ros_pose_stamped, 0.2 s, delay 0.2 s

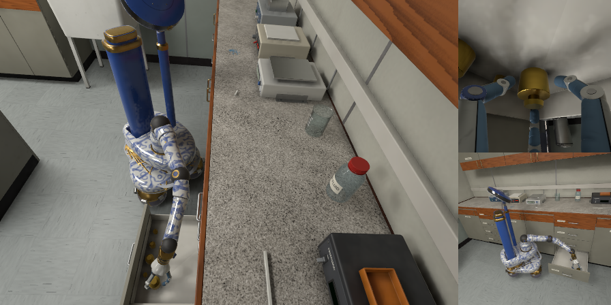R 586 -462 43, 7 -50 -87, 92 -31 25, 74, tips 0 -44 146, 39 23 147, -40 23 147. Camera 987 -502 1402, -42 51 -75, 71 70 8
pose: {position: {x: 0.5864, y: -0.4625, z: 0.0431}, orientation: {x: 0.800, y: 0.541, z: -0.113, w: 0.233}}
gripper: {position: 0.0740}
thumb: {thumb_x: 0.0000, thumb_y: -0.0443, thumb_z: 0.1465}
index: {index_x: 0.0391, index_y: 0.0225, index_z: 0.1468}
middle: {middle_x: -0.0396, middle_y: 0.0227, middle_z: 0.1466}

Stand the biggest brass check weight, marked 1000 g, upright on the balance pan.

pose: {position: {x: 0.5871, y: -0.4632, z: 0.0418}, orientation: {x: 0.800, y: 0.541, z: -0.111, w: 0.234}}
gripper: {position: 0.0582}
thumb: {thumb_x: 0.0000, thumb_y: -0.0360, thumb_z: 0.1465}
index: {index_x: 0.0314, index_y: 0.0183, index_z: 0.1468}
middle: {middle_x: -0.0320, middle_y: 0.0190, middle_z: 0.1466}
